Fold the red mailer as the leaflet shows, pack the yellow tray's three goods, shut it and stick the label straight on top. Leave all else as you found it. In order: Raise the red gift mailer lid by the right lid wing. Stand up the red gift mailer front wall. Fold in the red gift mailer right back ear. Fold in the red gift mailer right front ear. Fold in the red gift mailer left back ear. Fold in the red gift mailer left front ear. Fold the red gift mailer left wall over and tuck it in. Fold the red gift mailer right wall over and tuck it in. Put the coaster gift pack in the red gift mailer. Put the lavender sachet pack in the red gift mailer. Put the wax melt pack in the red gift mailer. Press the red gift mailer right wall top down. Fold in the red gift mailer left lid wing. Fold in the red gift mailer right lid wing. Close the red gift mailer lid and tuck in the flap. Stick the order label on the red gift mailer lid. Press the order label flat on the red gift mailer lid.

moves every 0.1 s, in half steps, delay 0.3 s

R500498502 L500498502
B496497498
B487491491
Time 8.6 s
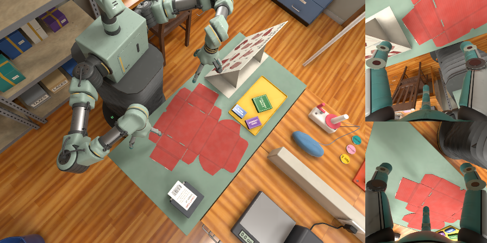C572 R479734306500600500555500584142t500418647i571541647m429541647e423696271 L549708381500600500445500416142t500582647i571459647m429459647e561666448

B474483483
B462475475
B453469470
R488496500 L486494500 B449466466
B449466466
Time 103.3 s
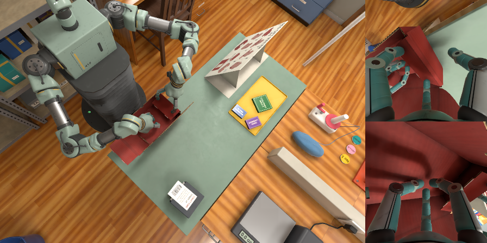C572 R490758326536588531566453559014t500486645i514508647m486508646e407732289 L510745351481596479565529571100t500558647i551472647m449473647e531708431

L473474474i496501500m502499500
L473472474i499499501m498496500
L473470474i501497501m497495500
L475472476t500496500i496499500m503500500
L486482486t500495500i493501499m506502500
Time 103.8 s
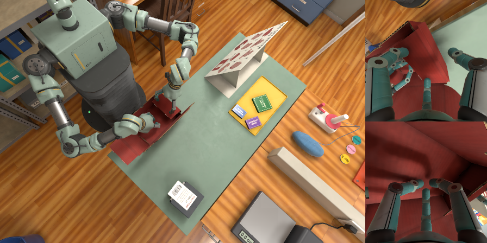C572 R490758326536588531566453559015t500486645i514508647m486508646e407732289 L507742348481596480565528571091t500558647i545478646m453476647e530706426

L498496500498500502500t500492500i491503499m509505500
L510508514495500503500t500491499i493503499m509505499
L515514520t500496500i504497500m500499500
L517518521495500503500m497498500
L517520521495500505500i507497501
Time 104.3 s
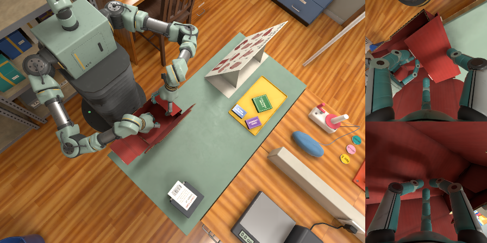C572 R490758326536588531566453559015t500486645i514508647m486508646e407732289 L504738344481596480565528571083t500554647i539478646m457475647e529703422

L518522519i503499500
Rt500481506 L518524519495500505500
L516524518495500505500
L516524518495500507500t500496501
L516522518493502507500t500495501
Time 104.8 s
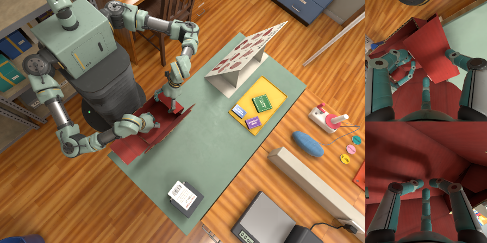C572 R490758326536588530566453559015t500485645i514508647m486508646e407732289 L508741349480595477564531570086t500553646i544475647m457475646e531706429

L516522518
Rt500481507 L516520518493502505500t500494500
L514520518495500505500t500496500i498501500m502501500
L507514509493500507500t500495499i495503500m504503500
L495508495488500510500t500495500
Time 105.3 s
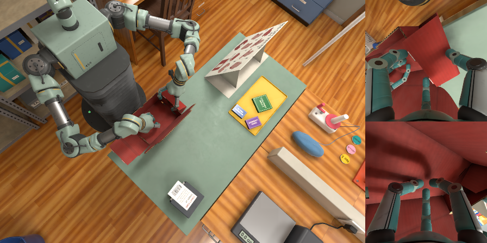C572 R490758326536588531566453559015t500485645i514508647m486508646e407732289 L512745353477594474564535569085t500552647i544475646m457475646e532710436

L486504486486500512500t500495500i496503500m504503500
Rt500481506 L481502481486500514500t500492500i495503500m505503500
L486504488488500512500t500496500m504502500
L494508497488502510500t500490499i494503499m506503499
L505510507491502509500
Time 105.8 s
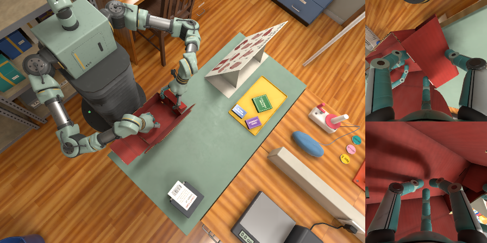C572 R490758326536588530566453559015t500485646i514508647m486508646e407732289 L513746354472591469561542567079t500554647i539478646m461478646e532714439

L510510514491502507500t500488500
Rt500483506 L505506507493500507500
L495502495
L484498486
L479498479
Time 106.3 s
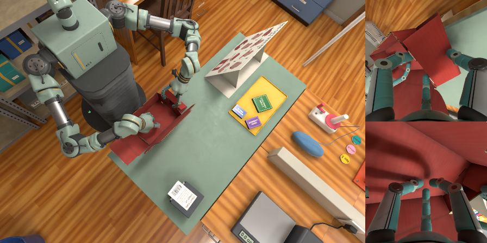C572 R490758326536588530566453559015t500485646i514508647m486508646e407732289 L513747355468588465560547565069t500553646i533481646m467481646e532717442

L479498479
hold
hold
Rt500484505
hold
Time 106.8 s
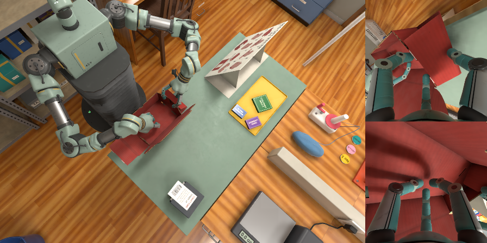C572 R490758326536588530566453559015t500485646i514508647m486508646e406732289 L513746354468587464559549565071t500556646i532481645m468481646e532717442

hold
hold
hold
Rt500485506
hold
hold
hold
Rt500485505
hold
Rt500486505
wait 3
Rt500486506
hold
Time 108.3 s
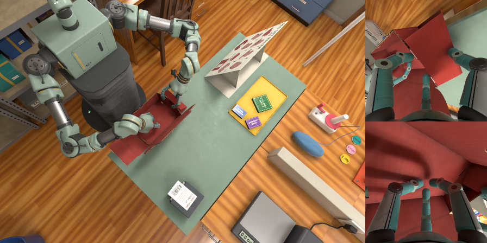C572 R490758325535589530566453559015t500485646i514508647m486508646e406732289 L512746354468588464559548565072t500558646i532481645m468481646e532717441

hold
hold
hold
Rt500486505
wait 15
Rt500487505
hold
hold
hold
hold
hold
hold
hold
hold
hold
L491502493
L496488497498502502500
L503472507
L512456516
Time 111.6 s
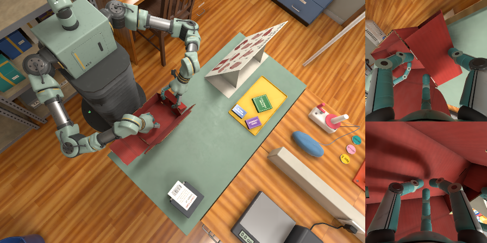C572 R490758325535589530566454559015t500485646i514508647m486508646e406732289 L512746354468588464559548565072t500557646i532481645m468481646e532717441

Rt500486505 L523450525
L538446542491500507500t500491499i495503499m505503499
L551450556486500512500t500492499i493505499m507504499
L559468567479500519500t500498500i500501501m501501501
Rt500484506 L563488570476500523500t500493501i499501502m502501502
